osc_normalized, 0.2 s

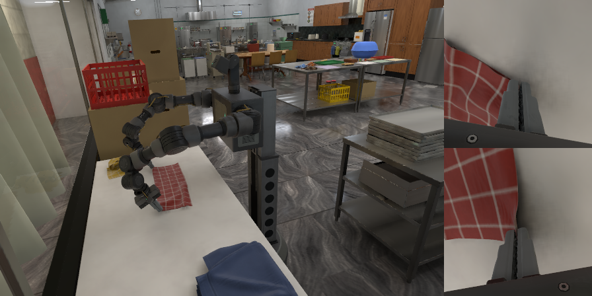R 541 -220 825, -45 13 -88, 89 4 -45, 2. L 543 258 825, -44 -12 -89, 90 3 -44, 2. Base. Camera 553 1417 1604, -26 -88 -40, -95 30 -5

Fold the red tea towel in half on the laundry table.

[0.013, -0.004, -0.001, 0.000, -0.011, 0.000, 1.00, 0.020, 0.005, -0.001, -0.001, -0.013, -0.007, 0.96, 0.000, 0.000, 0.000]
